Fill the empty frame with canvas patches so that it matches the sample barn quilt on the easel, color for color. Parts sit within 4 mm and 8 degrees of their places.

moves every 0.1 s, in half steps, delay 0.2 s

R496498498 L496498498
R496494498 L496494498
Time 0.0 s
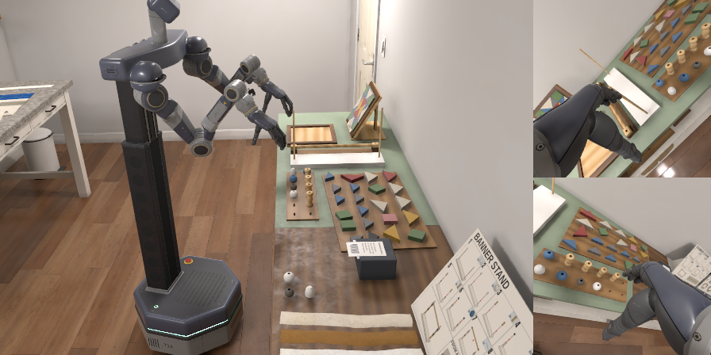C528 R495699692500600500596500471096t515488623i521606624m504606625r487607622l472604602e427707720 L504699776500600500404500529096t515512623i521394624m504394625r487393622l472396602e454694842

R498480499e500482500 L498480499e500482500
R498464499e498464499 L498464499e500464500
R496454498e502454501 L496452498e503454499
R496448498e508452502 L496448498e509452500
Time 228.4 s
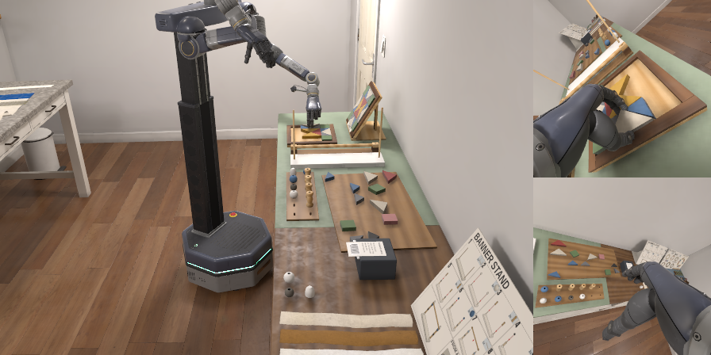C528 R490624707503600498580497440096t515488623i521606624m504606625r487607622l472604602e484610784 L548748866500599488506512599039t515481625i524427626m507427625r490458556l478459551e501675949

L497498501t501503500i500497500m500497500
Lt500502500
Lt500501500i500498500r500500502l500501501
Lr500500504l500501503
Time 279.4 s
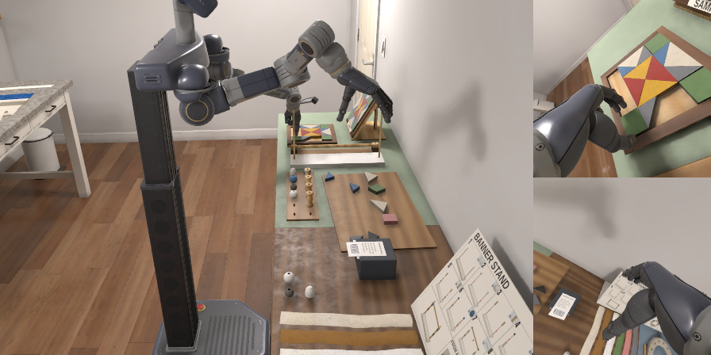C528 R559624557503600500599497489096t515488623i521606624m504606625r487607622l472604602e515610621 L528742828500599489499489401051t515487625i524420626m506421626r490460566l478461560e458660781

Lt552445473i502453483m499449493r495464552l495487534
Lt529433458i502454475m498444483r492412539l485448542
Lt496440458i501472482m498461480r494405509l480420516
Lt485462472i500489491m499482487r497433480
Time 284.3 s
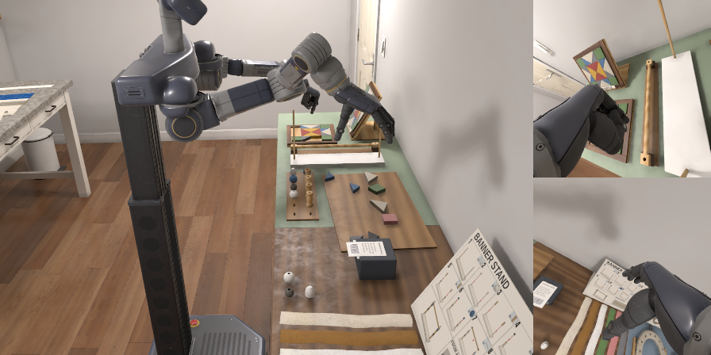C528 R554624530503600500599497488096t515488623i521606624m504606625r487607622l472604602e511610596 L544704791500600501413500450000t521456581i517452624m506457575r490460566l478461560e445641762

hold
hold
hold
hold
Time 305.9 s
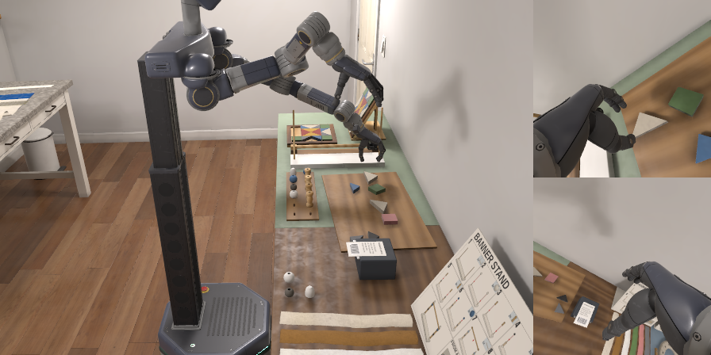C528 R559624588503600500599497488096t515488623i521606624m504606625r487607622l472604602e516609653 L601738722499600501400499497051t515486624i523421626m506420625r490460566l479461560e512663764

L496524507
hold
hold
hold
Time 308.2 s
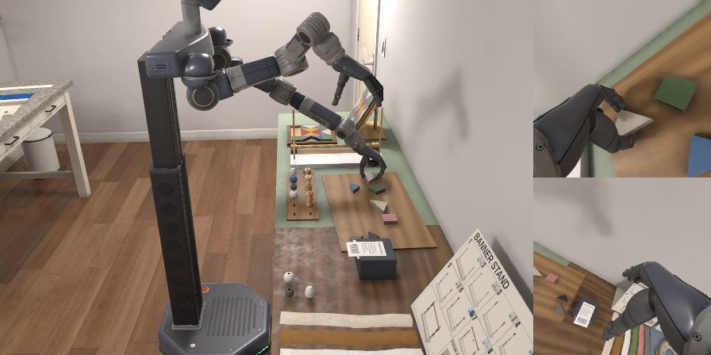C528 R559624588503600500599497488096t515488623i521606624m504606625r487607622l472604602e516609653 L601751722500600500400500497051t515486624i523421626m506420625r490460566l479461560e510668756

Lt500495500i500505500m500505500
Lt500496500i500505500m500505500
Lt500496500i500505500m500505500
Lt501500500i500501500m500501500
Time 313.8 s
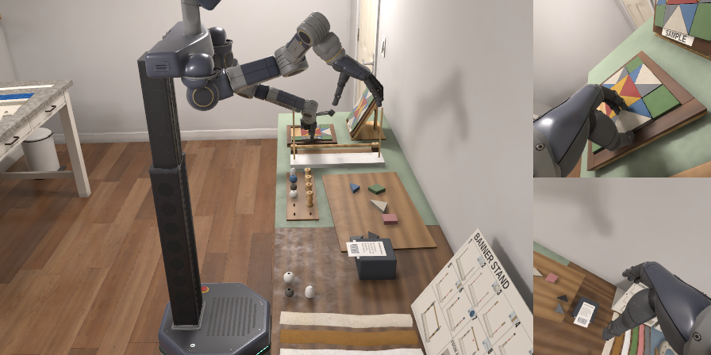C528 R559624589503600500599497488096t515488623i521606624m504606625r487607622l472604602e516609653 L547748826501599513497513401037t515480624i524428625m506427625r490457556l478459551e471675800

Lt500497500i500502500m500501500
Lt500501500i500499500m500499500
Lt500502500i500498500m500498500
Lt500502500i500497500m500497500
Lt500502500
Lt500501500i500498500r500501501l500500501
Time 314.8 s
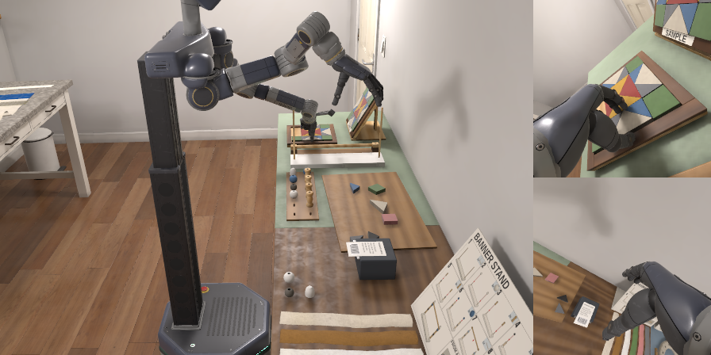C528 R559624589503600500599497488096t515488623i521606624m504606625r487607622l472604602e516609653 L547748826501599513497513401045t515484624i524424625m506424625r490459558l478459552e471675800

Lr500501504l500500502
Lr500500502l500500502
L498496499t500503500i499496500m500496500r500500502
L498478499t500506500i499494500m500493500r500500502l501500502
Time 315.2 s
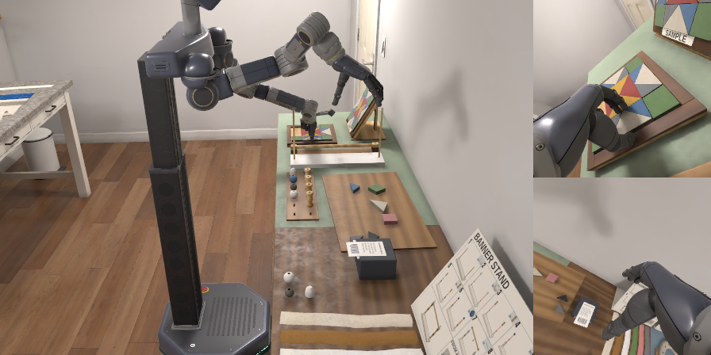C528 R559624589503600500599497488096t515488623i521606624m504606625r487607622l472604602e516609653 L547748826501599513497513401045t515484624i524424625m506424625r490460564l478461557e471675800

L499458497l501500502e497482514
L504440493493506501500i500497500m500497500e495474522
L512426486486510502500l500500501e495470522
L526420471483514503500e509468518
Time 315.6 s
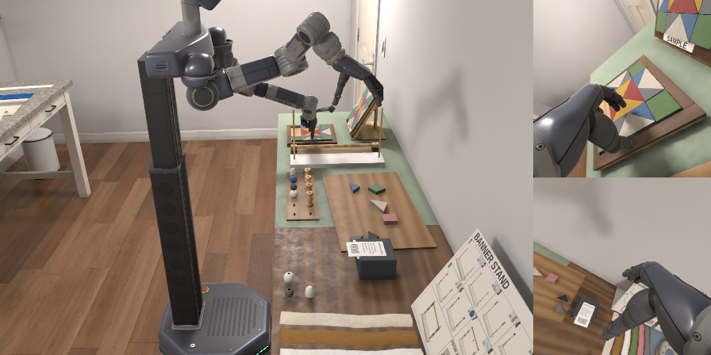C528 R559624589503600500599497488096t515488623i521606624m504606625r487607622l472604602e516610653 L547740825501599511495511401056t515489624i523418625m506417625r490460566l479461559e469671803

L537424458483514503500e526468511
L536436460490512502500e531474505
L527452469497510501500e527480500
L514474482
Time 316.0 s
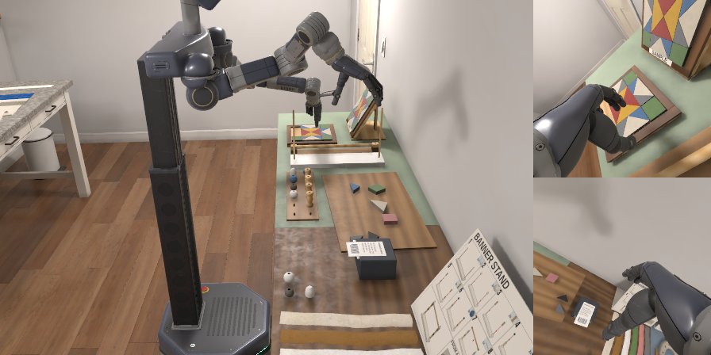C528 R559624589503600500599497488096t515488623i521606624m504606625r487607622l472604602e516610653 L555724817500600500485500401057t515490624i523417625m506417625r490460566l479461560e473665806

hold
hold
hold
hold
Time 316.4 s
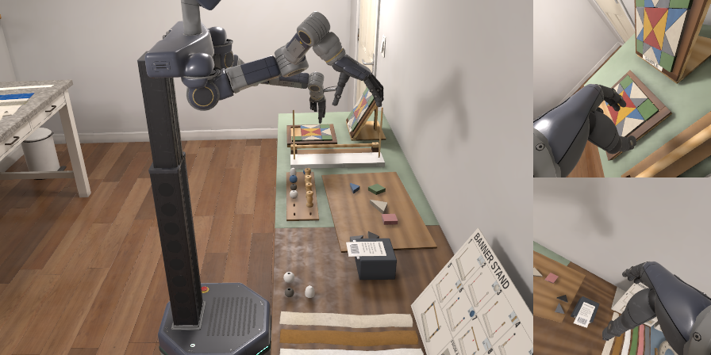C528 R559624589503600500599497488096t515488623i521606624m504606625r487607622l472604602e516609653 L557721815500600500483500402057t515490624i523417625m506417625r490460566l479461560e474664806

L499498497 B499501494
B498503484
B497506473
B496508462
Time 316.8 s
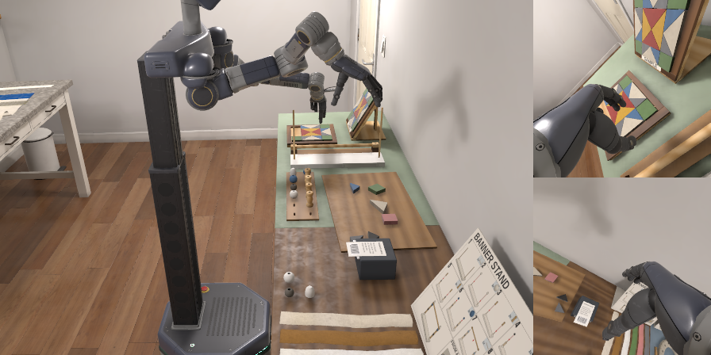C528 R557624586503600499599497486096t515488623i521606624m504606625r487607622l472604602e515609652 L559721813500600500481500402057t515490624i523417625m506417625r490460566l479461560e477664805

B495510452
B495512444
B494513437
B493514431
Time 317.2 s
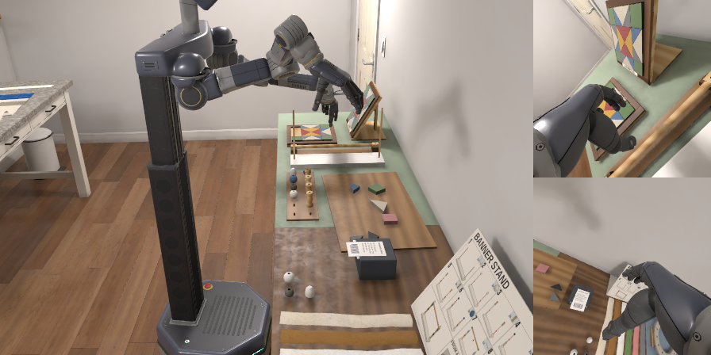C528 R538624573503600499596497472096t515488623i521606624m504606625r487607622l472604602e506609644 L573721797500600500467500406057t515490624i523417625m506417625r490460566l479461560e490664801

B493515427
B493516425
B493516424
B493515425
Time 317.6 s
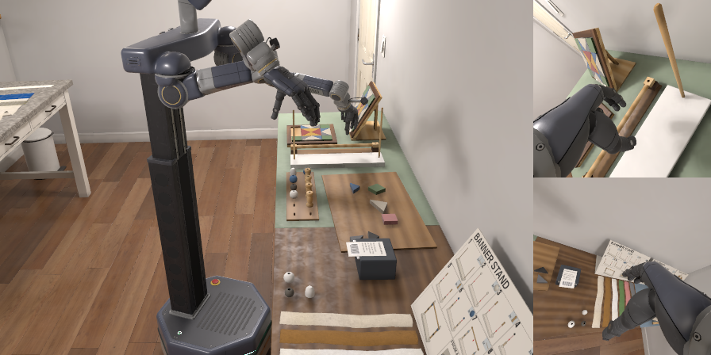C528 R506624558503600498587497451096t515488623i521606624m504606625r487607622l472604602e490609634 L590721768500600500447500415057t515490624i523417625m506417625r490460566l479461560e510664791

B493515427
B493514432
B494513438
B494511445
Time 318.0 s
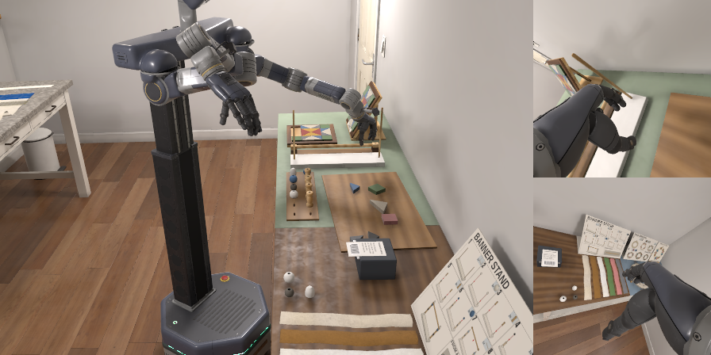C528 R471624550503600498574497433096t515488623i521606624m504606625r487607622l472604602e473609628 L600721737500600500429500430057t515490624i523417625m506417625r490460566l479461560e527664777

B495509454
B496507464
B498505474
B499503485
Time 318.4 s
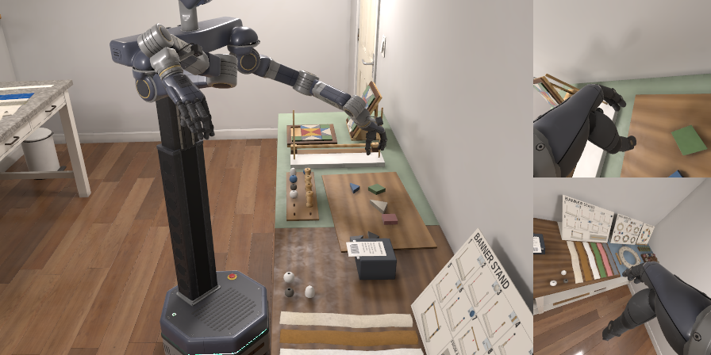C528 R448624550502600497564496423096t515488623i521606624m504606625r487607622l472604602e461609626 L602721715500600500419500441057t515490624i523417625m506417625r490460566l479461560e537664765

hold
hold
hold
hold
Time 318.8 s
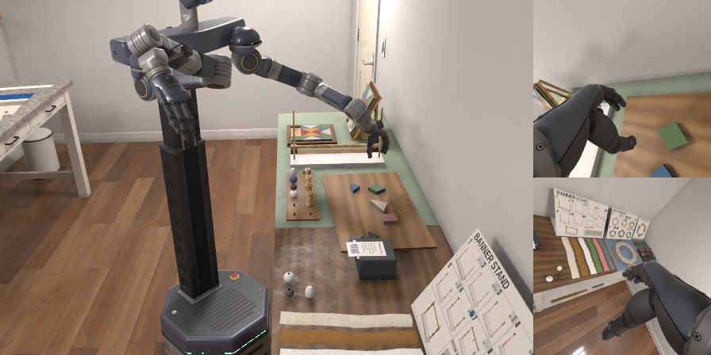C528 R444624550502600497562497421096t515488623i521606624m504606625r487607622l472604602e458609626 L603721711500600500418500443057t515490624i523417625m506417625r490460566l479461560e538664763

L494516472500502500500
L493538443500504500500
L494564429500506500500
L495582435498506499500e502524431
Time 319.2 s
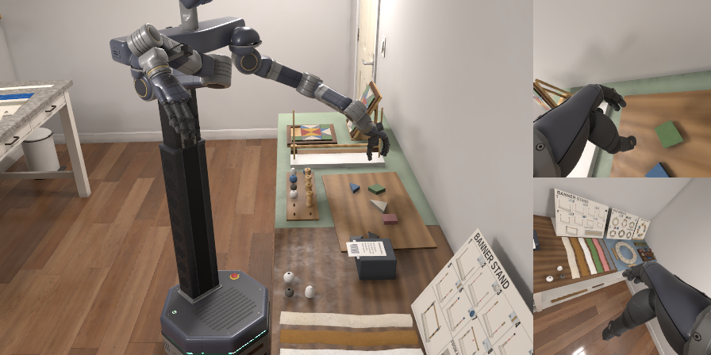C528 R443624550502600497562496421096t515488623i521606624m504606625r487607622l472604602e459609626 L602725705500600500417500444057t515490624i523417625m506417625r490460566l479461560e539665757

L495582461499504497500e497522449
L494568490501504498500
L496538503
hold
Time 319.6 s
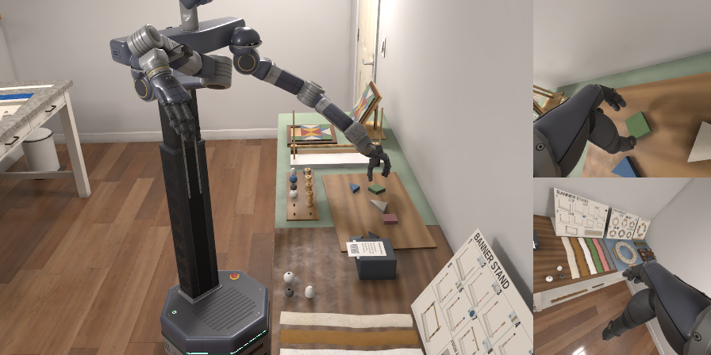C528 R444624549502600497562497421096t515488623i521606624m504606625r487607622l472604602e459609626 L601743696500600501415500447057t515490624i523417625m506417625r490460566l479461560e538670747

hold
hold
hold
hold
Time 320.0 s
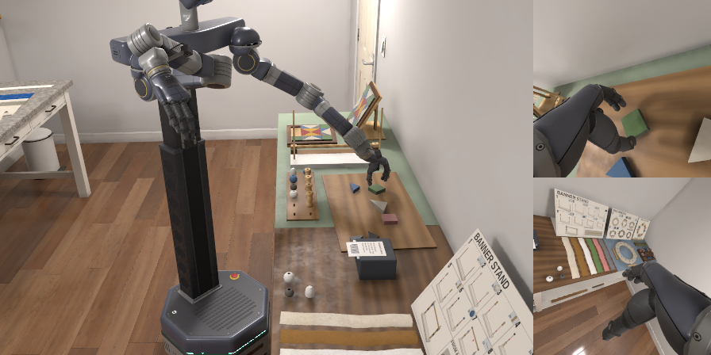C528 R443624550502600497562496421096t515488623i521606624m504606625r487607622l472604602e459609626 L601744696500600500415500448057t515490624i523417625m506417625r490460566l479461560e538671747

L498498499
L496498498
hold
hold
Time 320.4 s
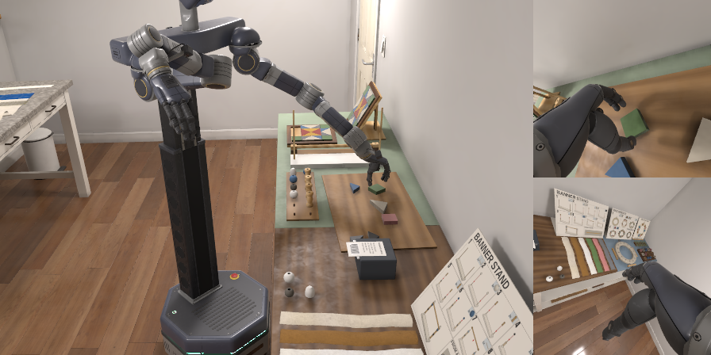C528 R444624550502600497562497421096t515488623i521606624m504606625r487607622l472604602e458609626 L601744696500600500415500448057t515490624i523417625m506417625r490460566l479461560e538671746

hold
L499514502498498499500
L498528504
L498528504499498502500
L499520502
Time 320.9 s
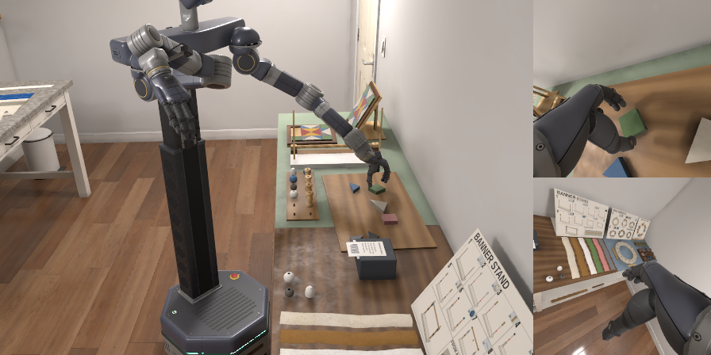C528 R444624550502600497562497421096t515488623i521606624m504606625r487607622l472604602e459609626 L601748696500600500415500447057t515490624i523417625m506417625r490460566l479461560e537672745

L497512501
L497506501
hold
hold
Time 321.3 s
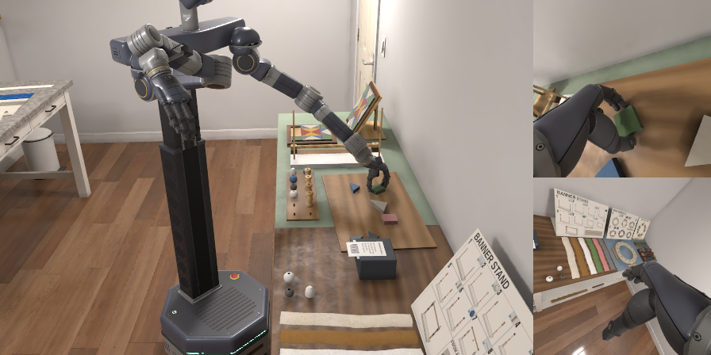C528 R444624550502600497562497421096t515488623i521606624m504606625r487607622l472604602e459609626 L602751696499600499416499446057t515490624i523417625m506417625r490460566l479461560e536673744

L497498501
hold
Lt500495500i500504500m500504500
Li500505500m500505500
Lt500495500i500505500m500505500
Lt500496500i500505500m500505500
Lt500496500i500505500m500505500
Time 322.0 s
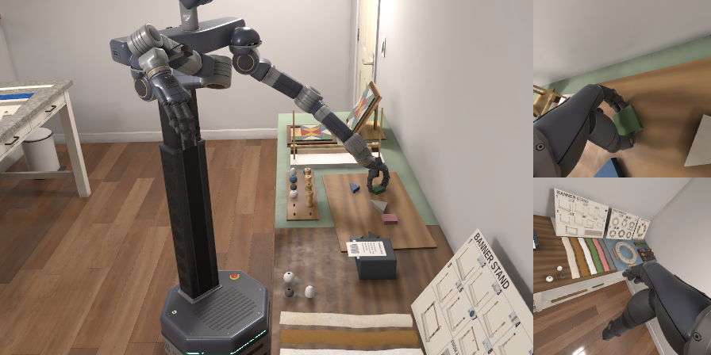C528 R444624550502600497562497421096t515488623i521606624m504606625r487607622l472604602e459609626 L601752696499600499416499446048t515485624i523422626m506422625r490460566l479461560e536673744

Lt501500500i500501500m500501500
Lt501495499i500501499m500501499r500500499l500500499
Lt501490499i500503500m500503499r500500497l501500497
Lt500487498i500505499m500505498
Lt500489499m500505499r500500497l501499497
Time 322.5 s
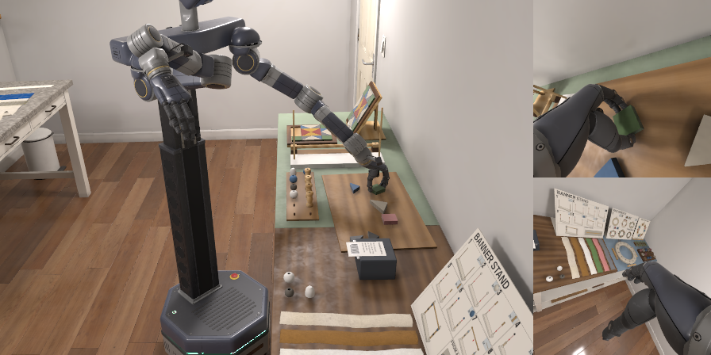C528 R444624550502600497562497421096t515488623i521606624m504606625r487607622l472604602e459609626 L601751696499600499416499446046t515485624i524423625m506423625r490460566l479461559e536673744

Lt500488499i499507499m500507499r500500497l501500497
Lr500500497l500500498
Lr500500497l500500498
L497494501t501488498r500500497l500500498
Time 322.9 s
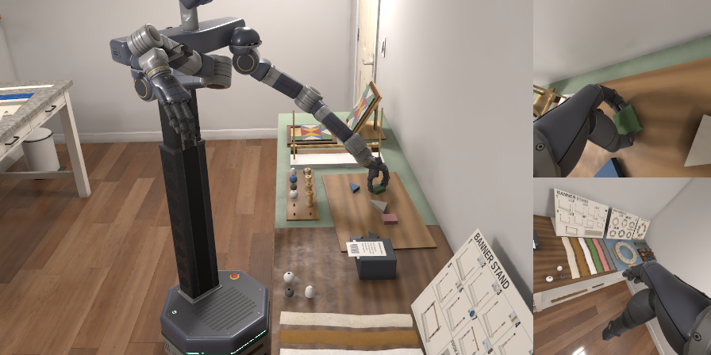C528 R444624550502600497562497421096t515488623i521606624m504606625r487607622l472604602e459609626 L602752696499600499416499446045t515484624i524424625m506424625r490460562l479461555e536673744

L497478501
L498458504r500499498l500499498
L497430510501496498500e513476522
L495408522501492498500e517468533
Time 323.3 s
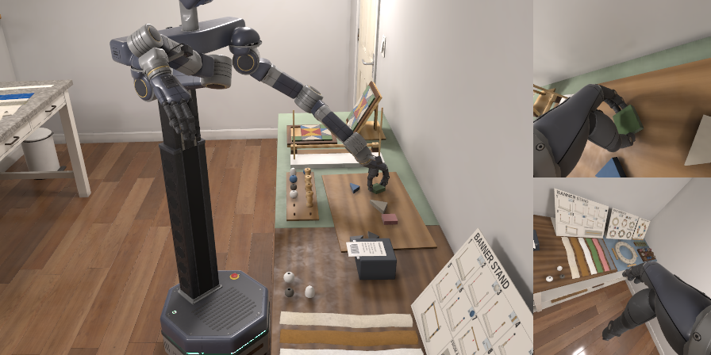C528 R444624550502600497562497421096t515488623i521606624m504606625r487607622l472604602e459609626 L601748696500600499416499446045t515484624i524424625m506424626r491460559l479461553e537672746

L494404555500490500500r499499499l500499499e507472557
L492410581500490500500e496476574
L492428581502492501500
L492450563501494503500r500499499l500499500
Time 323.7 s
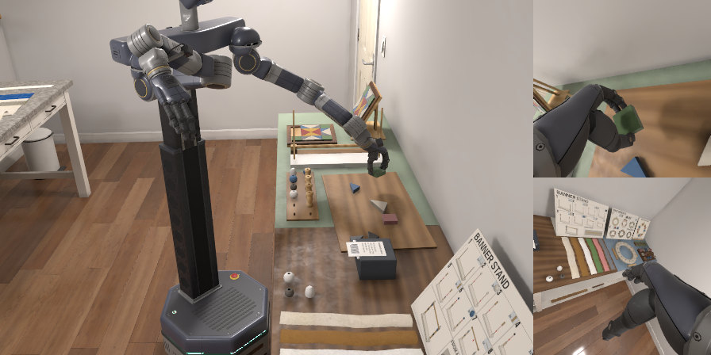C528 R444624550502600497562497421096t515488623i521606624m504606625r487607622l472604602e459609626 L601729704501600500419500441045t515484624i524424625m506424626r490459557l478459551e538666759

L496474534
L497492510500498500500
hold
hold
